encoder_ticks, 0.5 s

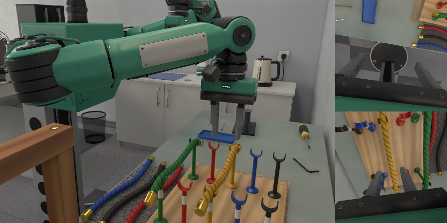R joints 93 41 -82 82 -90 100 131, 678 -278 211, 1 0 -100, -100 0 -1, 40. L joints 112 26 -79 112 -64 101 -89, 430 45 338, 0 0 -100, 0 -100 0, 110. Torso joints 574. Camera 808 -892 448, -39 87 -30, 91 41 1
3110,2518,1116,2979,1028,3186,3534,40,3317,2344,1147,3326,1318,3193,1031,110,574

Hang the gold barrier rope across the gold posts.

3119,2514,1120,2972,1033,3198,3532,40,3317,2344,1147,3325,1318,3193,1031,110,574
